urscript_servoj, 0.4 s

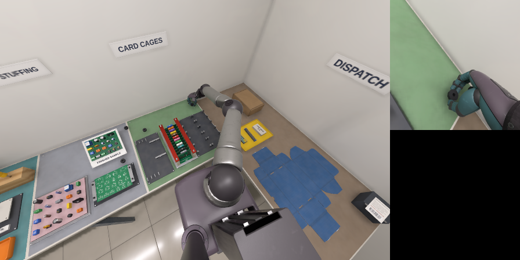R joints 33 93 57 37 -35 39 -50, 769 -126 9, 0 0 -100, 86 52 0, 22, tips 15 29 124, 24 66 125, 6 65 124, -10 40 64, -21 39 58. Torso joints 807. Base. Camera 10 128 824, 52 -19 -84, -34 -94 0
servoj([0.5838, 1.6266, 0.9952, 0.6425, -0.6026, 0.6861, -0.8777])
rq_move(196)
set_thumb([0.015, 0.029, 0.124])
set_index([0.024, 0.066, 0.125])
set_middle([0.006, 0.065, 0.124])
set_ring([-0.010, 0.040, 0.064])
set_little([-0.021, 0.039, 0.058])
set_torso([0.807])
set_base([0.000, 0.000, 0.0000])

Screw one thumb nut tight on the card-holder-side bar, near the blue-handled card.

servoj([0.6257, 1.4883, 1.0041, 0.7530, -0.6228, 0.7299, -0.7806])
rq_move(238)
set_thumb([0.016, 0.043, 0.120])
set_index([0.023, 0.058, 0.123])
set_middle([0.006, 0.058, 0.122])
set_ring([-0.010, 0.040, 0.060])
set_little([-0.020, 0.039, 0.055])
